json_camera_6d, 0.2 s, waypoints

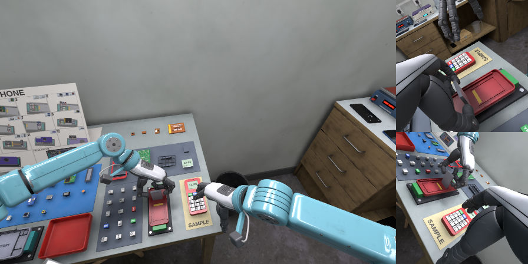R 34 225 548, -17 74 65, -63 -59 51, 96, tips 15 -12 123, 21 106 124, 4 106 125. L -134 208 625, 4 89 45, -99 10 -11, 27, tips 16 -18 107, 16 -76 108, 6 -43 74. Base. Camera 1455, 0 -71 -71
{"right": {"position": [0.034, 0.225, 0.548], "rotation": [-0.758, 0.324, -0.566, -0.630, -0.587, 0.508], "gripper": 0.096, "thumb": [0.015, -0.012, 0.123], "index": [0.021, 0.106, 0.124], "middle": [0.004, 0.106, 0.125]}, "left": {"position": [-0.134, 0.208, 0.625], "rotation": [0.145, 0.437, -0.888, -0.989, 0.098, -0.114], "gripper": 0.027, "thumb": [0.016, -0.018, 0.107], "index": [0.016, -0.076, 0.108], "middle": [0.006, -0.043, 0.074]}, "base": [0.000, 0.000, 0.000]}

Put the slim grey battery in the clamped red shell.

{"right": {"position": [0.034, 0.226, 0.549], "rotation": [-0.764, 0.322, -0.560, -0.625, -0.586, 0.516], "gripper": 0.096, "thumb": [0.015, -0.012, 0.123], "index": [0.021, 0.106, 0.124], "middle": [0.004, 0.106, 0.125]}, "left": {"position": [-0.133, 0.213, 0.625], "rotation": [0.133, 0.137, -0.982, -0.987, 0.109, -0.119], "gripper": 0.027, "thumb": [0.016, -0.018, 0.107], "index": [0.016, -0.076, 0.108], "middle": [0.006, -0.043, 0.074]}, "base": [0.000, 0.000, 0.000]}
